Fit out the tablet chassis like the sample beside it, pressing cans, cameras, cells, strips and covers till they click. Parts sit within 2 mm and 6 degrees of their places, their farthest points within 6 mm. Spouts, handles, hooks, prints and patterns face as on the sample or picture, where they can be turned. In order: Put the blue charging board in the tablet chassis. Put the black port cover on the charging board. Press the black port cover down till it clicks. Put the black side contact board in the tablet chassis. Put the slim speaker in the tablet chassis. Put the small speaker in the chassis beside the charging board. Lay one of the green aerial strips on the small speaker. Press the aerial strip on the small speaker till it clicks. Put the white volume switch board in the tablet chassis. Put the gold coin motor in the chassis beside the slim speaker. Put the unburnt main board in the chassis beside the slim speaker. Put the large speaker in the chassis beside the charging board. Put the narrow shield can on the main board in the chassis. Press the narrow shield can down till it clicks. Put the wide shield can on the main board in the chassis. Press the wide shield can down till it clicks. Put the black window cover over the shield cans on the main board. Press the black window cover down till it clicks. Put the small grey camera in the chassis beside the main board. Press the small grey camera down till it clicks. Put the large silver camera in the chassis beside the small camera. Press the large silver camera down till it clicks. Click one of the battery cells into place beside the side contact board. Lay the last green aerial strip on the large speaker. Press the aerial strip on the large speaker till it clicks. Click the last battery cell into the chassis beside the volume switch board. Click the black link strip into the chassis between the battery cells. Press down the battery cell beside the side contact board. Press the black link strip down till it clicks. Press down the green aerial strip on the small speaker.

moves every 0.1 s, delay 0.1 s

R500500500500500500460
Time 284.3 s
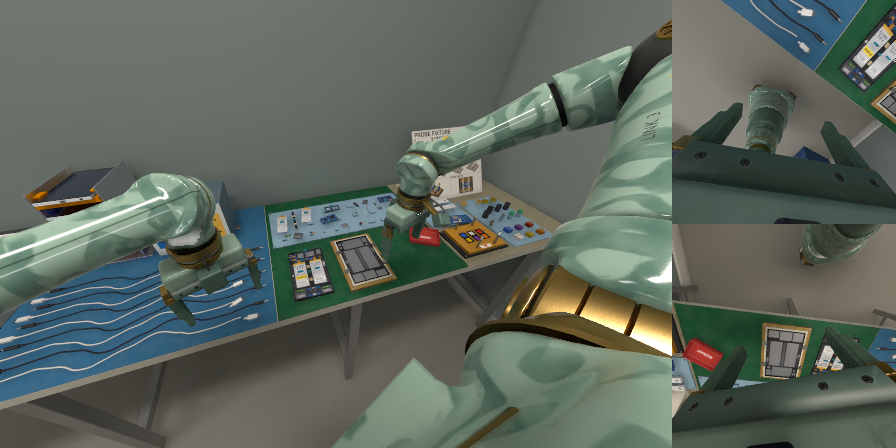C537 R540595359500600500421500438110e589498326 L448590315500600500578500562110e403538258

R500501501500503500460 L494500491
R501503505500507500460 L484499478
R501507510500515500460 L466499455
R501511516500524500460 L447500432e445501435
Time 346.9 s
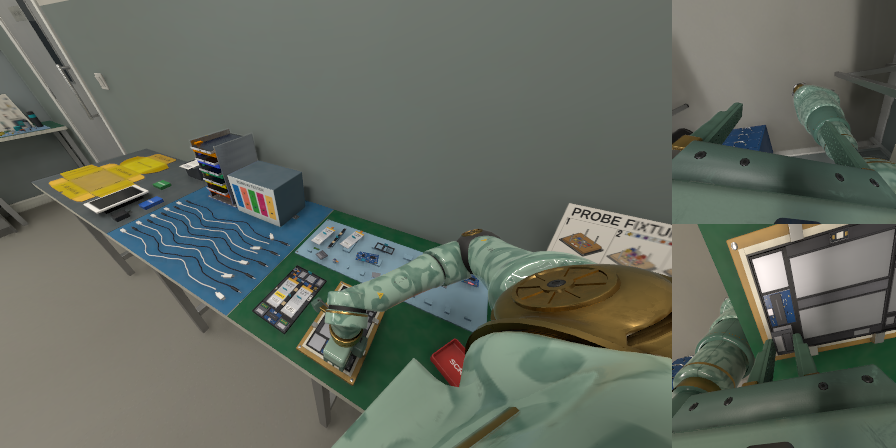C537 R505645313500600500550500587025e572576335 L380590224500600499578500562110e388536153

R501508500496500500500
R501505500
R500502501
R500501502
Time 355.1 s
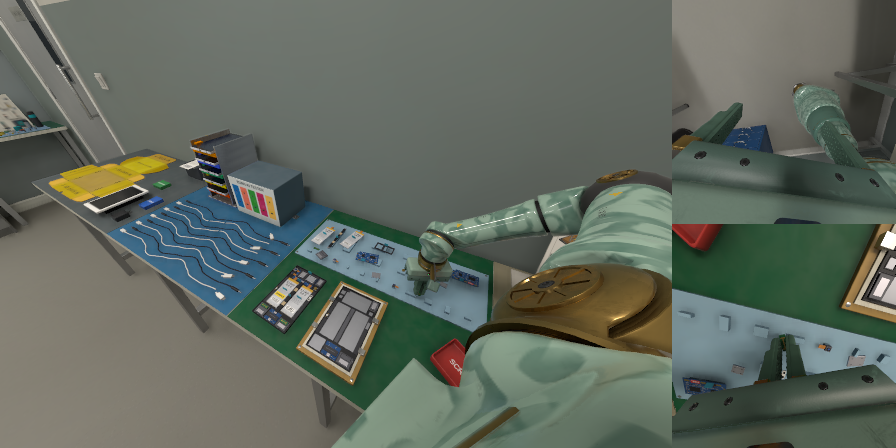C537 R562642358499600501400499504007e605540325 L380590224500600499578500562110e388536153

R454500465499475500500
R454500464500475500500e483522513
R454500464500475500500
R453499465500474501500
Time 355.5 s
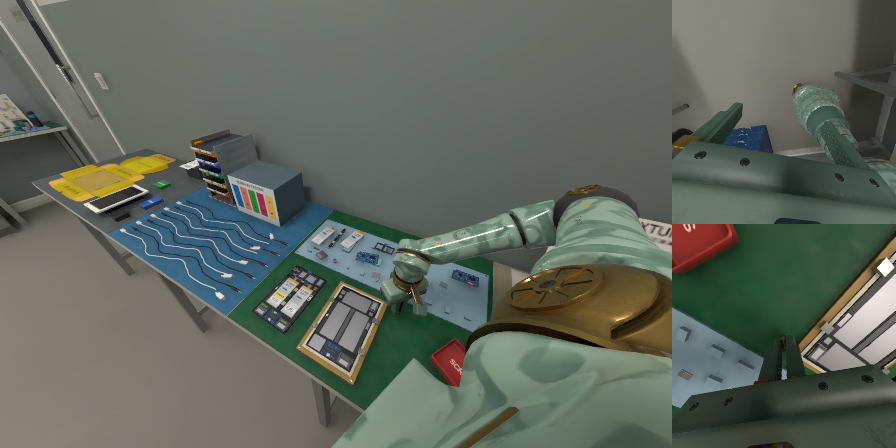C537 R540642341500600500407500463007e600548329 L380590224500600499578500562110e388536153

R454500464499474500500
R453500464500474500500
R454500464500475500500
R460501469500479500500
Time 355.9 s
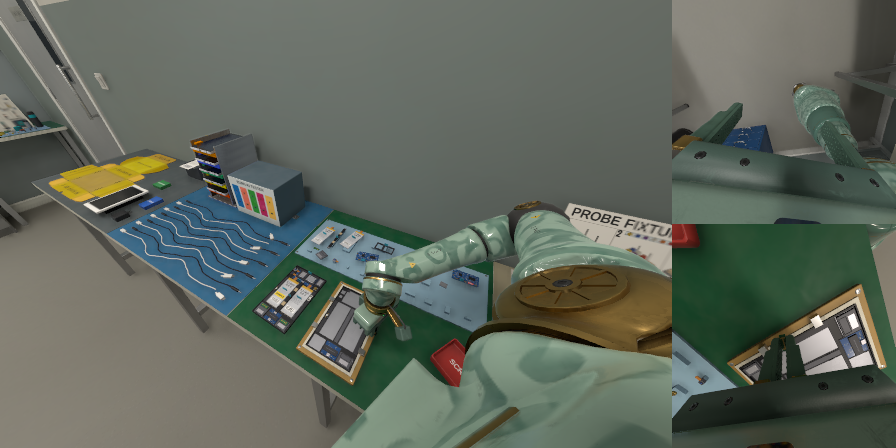C537 R521642326500600500427500431007e587561335 L380590224500600499578500562110e388536153

R467502474500482500500e462517511
R478504482499487500500e471509509
R487506489499492500500e481504506
hold
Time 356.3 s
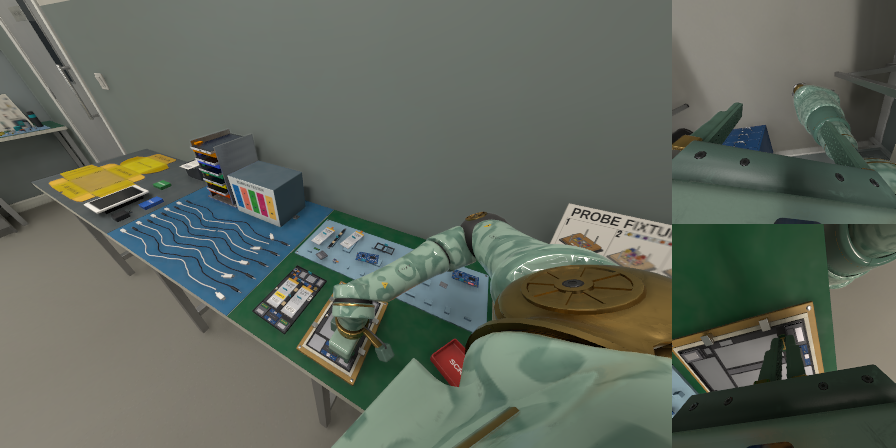C537 R507643315500600501448501414007e572569340 L380590224500600499578500562110e388536153

hold
R500500500
hold
hold
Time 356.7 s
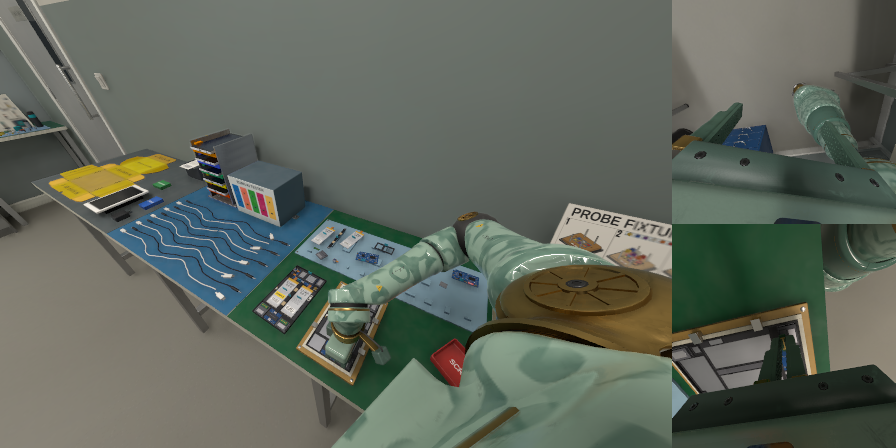C537 R506644314500600500451500413007e570569340 L380590224500600499578500562110e388536153

hold
hold
R501500499
hold
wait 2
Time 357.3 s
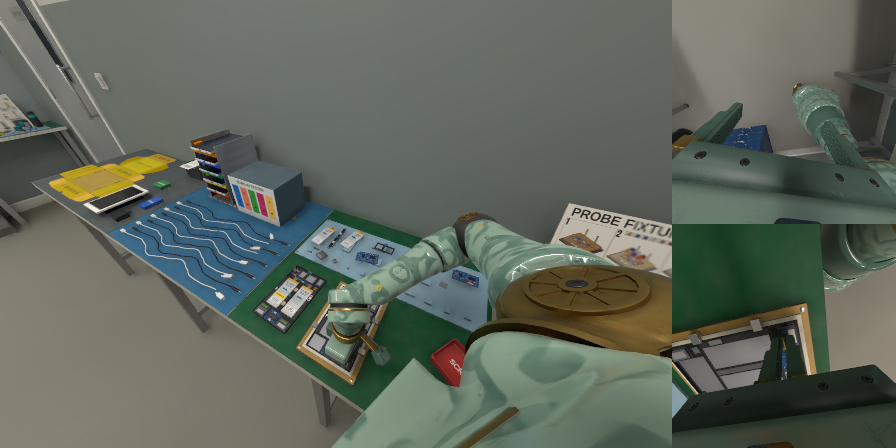C537 R506644314500600500450500413007e570569340 L380590224500600499578500562110e388536153

R500504500
R501509499e497500501
R501509499e496499502
R500506500500500500504e497498502
Re499499501
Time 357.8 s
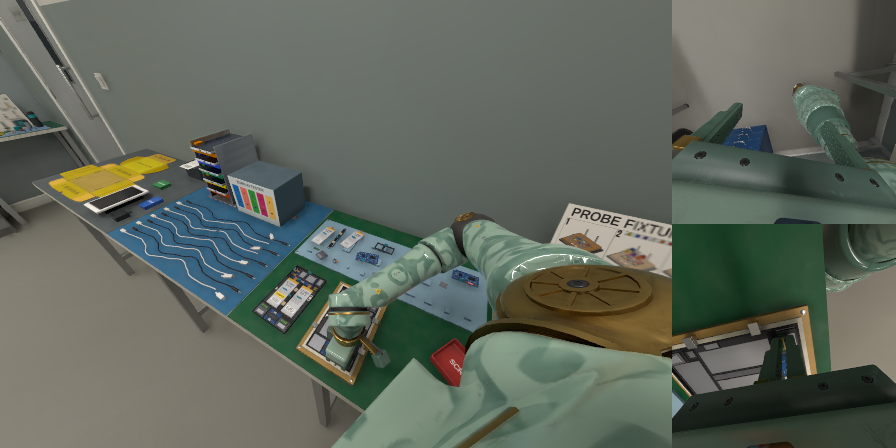C537 R506647314500600500450500413007e569569340 L380590224500600499578500562110e388536153

hold
hold
hold
R500498500
R500495500e499494504
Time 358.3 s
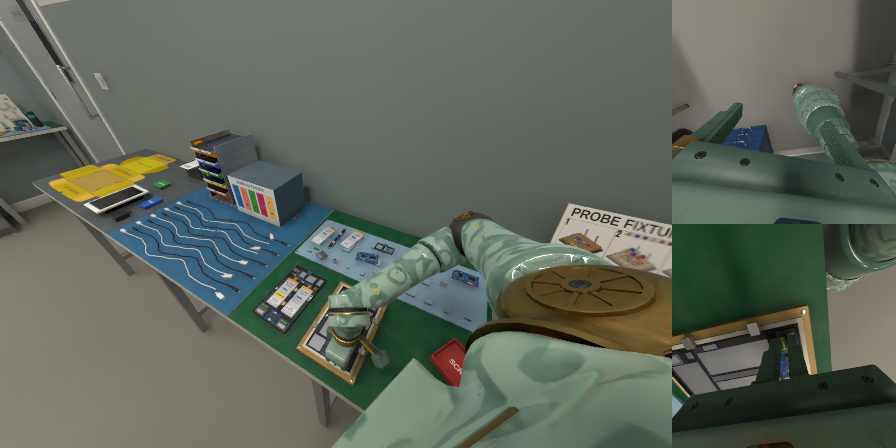C537 R506648314500600500450500413011e568569341 L380590224500600499578500562110e388536153

Re498492505
hold
hold
hold
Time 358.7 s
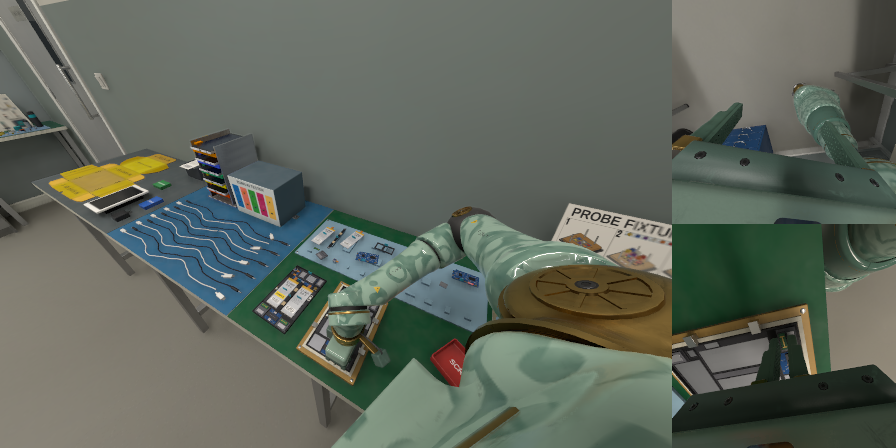C537 R506646314500600500450500413011e567567342 L380590224500600499578500562110e388536153

R500499500500500500488
hold
hold
R501500500
R501502500
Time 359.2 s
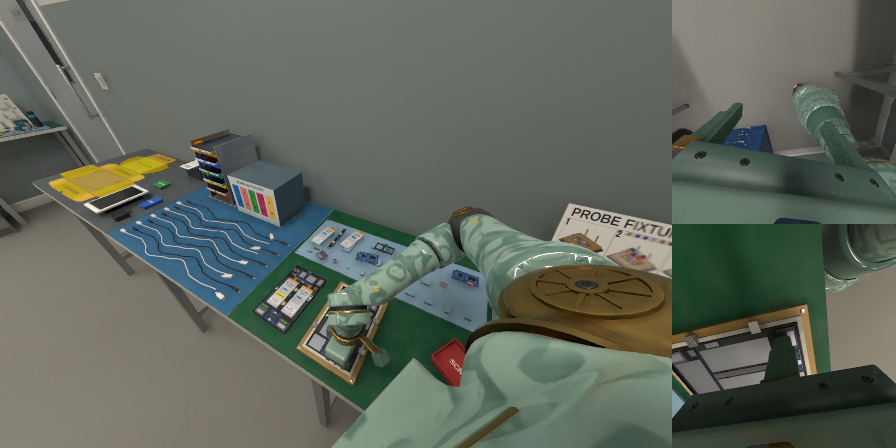C537 R506646314500600500450500413000e567567342 L380590224500600499578500562110e388536153

R501504500
R500508500
R500513500
R500516500
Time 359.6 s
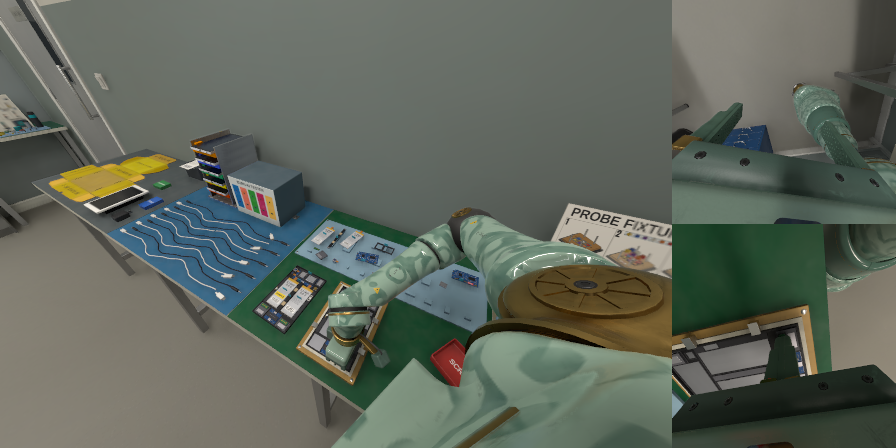C537 R506648314500600500450500413000e567568342 L380590224500600499578500562110e388537153

R500516500
R501513500
R501506500
R501503500
